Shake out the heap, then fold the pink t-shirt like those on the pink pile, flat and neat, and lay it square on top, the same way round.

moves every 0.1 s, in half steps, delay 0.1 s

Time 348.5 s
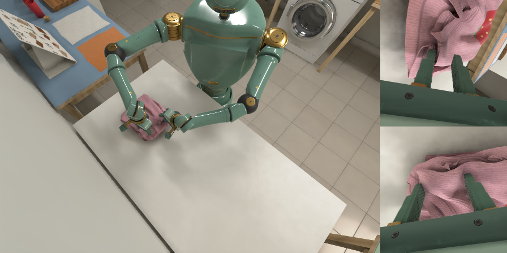C565 R439719348496600497418498557061e415651415 L464717365440564548450423539026e566674359

L492500507
R500500500500500500496 L496500505
hold
hold
hold
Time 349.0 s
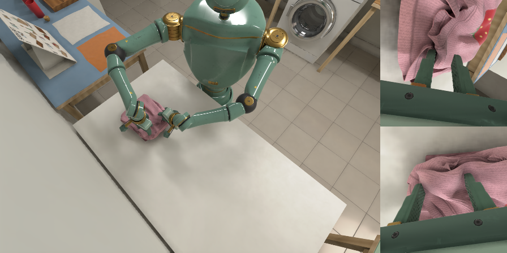C565 R439719348496600497418498557061e416651415 L462717367440564548450423539026e564674360

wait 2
L499500502488498493500
R502500501498500499504 L498502503478496486500
L498502506473496483500
L499502504472496481503
R499500502500500500496 L500502503473496480503
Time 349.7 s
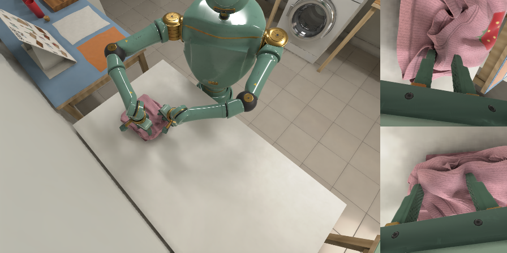C565 R439719348496600497418499557065e415652415 L462718367446576535441436549026e563669359

L500502503477496481503
L499502502478496483495
L500502500479496484490
L502502501484498488500
L504502498490498490491
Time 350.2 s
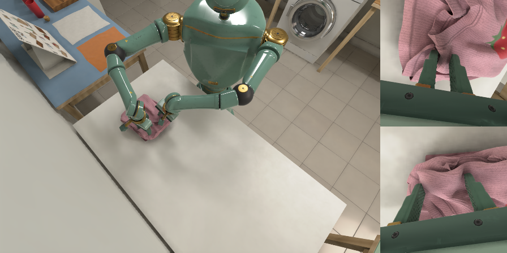C565 R439719348496600497418499557061e415652416 L462719367459590515430459559019e555657361

R500500500500500500504 L504502498
L505502496498500499497
R502500501500500500497 L505502496
L505500496
R500500500 L504500498
